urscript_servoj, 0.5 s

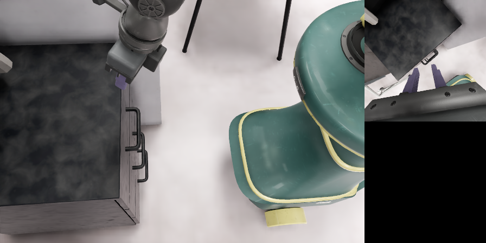R joints -11 32 -13 125 13 7 18, 515 -13 346, 28 -9 -96, -48 -88 -6, 32. Torso joints 505. Camera 457 307 803, -8 -43 -90, -100 8 5
servoj([-0.1979, 0.5671, -0.2272, 2.1829, 0.2238, 0.1263, 0.3129])
rq_move(181)
set_torso([0.505])

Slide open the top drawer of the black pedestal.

servoj([-0.3111, 0.7541, -0.2194, 2.3049, 0.4588, -0.3202, 0.5570])
